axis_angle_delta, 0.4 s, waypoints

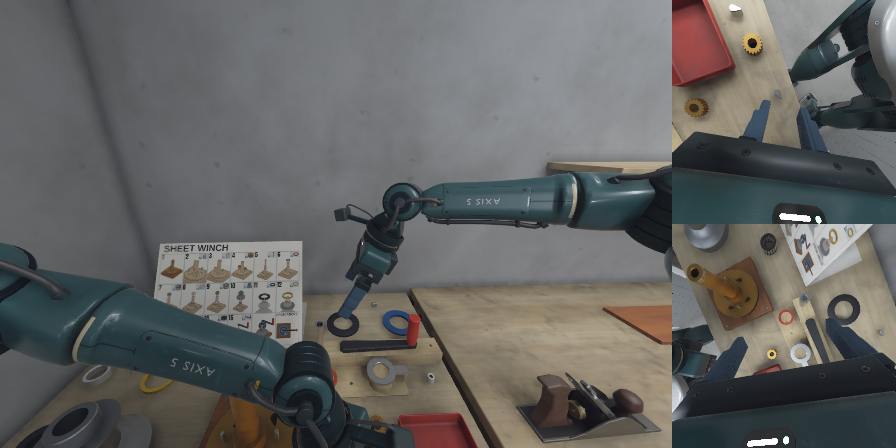R 474 -167 265, 19 39 -90, 90 -44 0, 110. L 235 -97 106, -29 -24 -93, -67 74 2, 38. Base. Head -18 19. Camera 118 -28 543, 90 -28 -33, -30 -95 0

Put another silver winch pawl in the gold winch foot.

right position: 0.0 0.0 0.0
left position: -0.8 -1.4 -1.3; rotation: 0.00 -0.02 -1.00 13.3
base: 0.0 0.0 0.0
